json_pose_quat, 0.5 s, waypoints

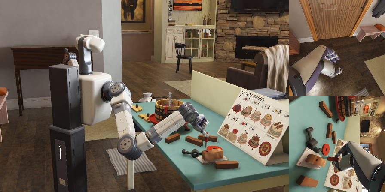R 181 -681 139, 40 -54 -75, 80 60 0, 3, tips 15 34 124, 16 60 125, 6 44 66, -10 41 58, -21 40 53. L 493 684 263, 57 38 -72, 72 -66 23, 27, tips 15 -26 125, 21 -67 125, 4 -67 125, -12 -68 121, -27 -70 109. Base. Camera -1202 -1196 714, 82 52 -25, 54 -84 0
{"right": {"position": [0.181, -0.681, 0.139], "rotation": [0.319, 0.418, 0.835, -0.161], "gripper": 0.003, "thumb": [0.015, 0.034, 0.124], "index": [0.016, 0.060, 0.125], "middle": [0.006, 0.044, 0.066], "ring": [-0.010, 0.041, 0.058], "little": [-0.021, 0.040, 0.053]}, "left": {"position": [0.493, 0.684, 0.263], "rotation": [0.046, -0.833, -0.411, -0.368], "gripper": 0.027, "thumb": [0.015, -0.026, 0.125], "index": [0.021, -0.067, 0.125], "middle": [0.004, -0.067, 0.125], "ring": [-0.012, -0.068, 0.121], "little": [-0.027, -0.070, 0.109]}, "base": [0.000, 0.000, 0.000]}

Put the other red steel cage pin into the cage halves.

{"right": {"position": [0.264, -0.600, 0.181], "rotation": [0.332, 0.337, 0.871, -0.132], "gripper": 0.000, "thumb": [0.017, 0.050, 0.119], "index": [0.018, 0.044, 0.119], "middle": [0.006, 0.045, 0.063], "ring": [-0.010, 0.042, 0.057], "little": [-0.022, 0.042, 0.050]}, "left": {"position": [0.494, 0.685, 0.263], "index": [0.021, -0.068, 0.126], "middle": [0.004, -0.068, 0.125], "ring": [-0.012, -0.069, 0.121]}}
